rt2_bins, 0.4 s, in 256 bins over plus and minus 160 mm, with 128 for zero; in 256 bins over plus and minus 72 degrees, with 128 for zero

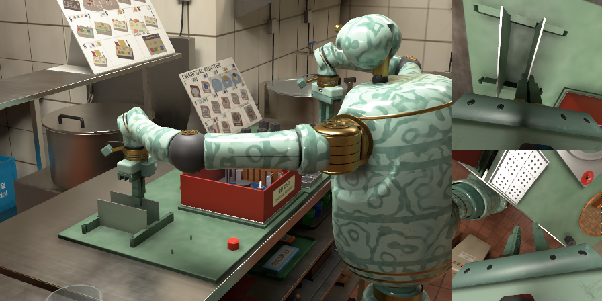R 381 -296 1036, 0 -1 -100, 87 -49 0, 25. L 602 328 932, -1 1 -100, 13 -99 -1, 3. Base. Camera -457 1361 1567, 57 -76 -32, -80 -60 -1

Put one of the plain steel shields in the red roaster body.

0 128 128 128 128 128 128 197 126 114 192 128 128 117 255 128 128 128
